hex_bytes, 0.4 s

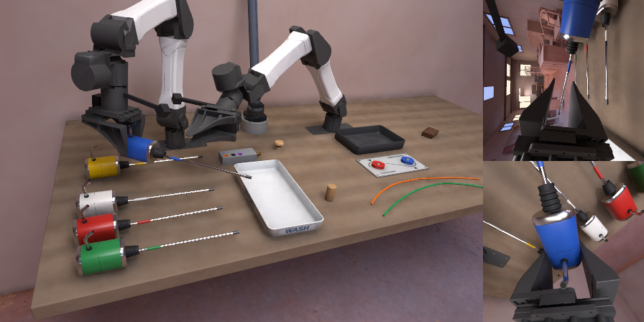R -231 391 683, -7 99 -13, -28 -14 -95, 50. L -95 365 706, -27 28 -92, 9 96 27, 30. Camera 520, 4 51 86, 100 -7 0

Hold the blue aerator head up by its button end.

80080080080080080066F8668128D97E980E7C6984
